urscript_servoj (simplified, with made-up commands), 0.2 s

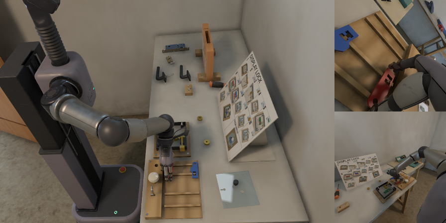R joints 101 40 46 105 75 87 -19, 438 -232 822, 0 0 -100, -6 -100 0, 81, tips 13 -11 103, 20 86 105, 5 89 105, -9 34 56. Torso joints 780. Base. Camera 525 -853 1778, -8 71 -70, 100 2 -9
servoj([1.7632, 0.6982, 0.8039, 1.8305, 1.3043, 1.5218, -0.3384])
rq_move(0)
set_thumb([0.013, -0.011, 0.103])
set_index([0.020, 0.086, 0.105])
set_middle([0.005, 0.089, 0.105])
set_ring([-0.009, 0.034, 0.056])
set_torso([0.780])
set_base([0.000, 0.000, 0.0000])

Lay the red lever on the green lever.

servoj([1.7560, 0.6931, 0.8033, 1.8244, 1.3015, 1.5165, -0.3362])
set_index([0.020, 0.089, 0.104])
set_middle([0.005, 0.090, 0.105])
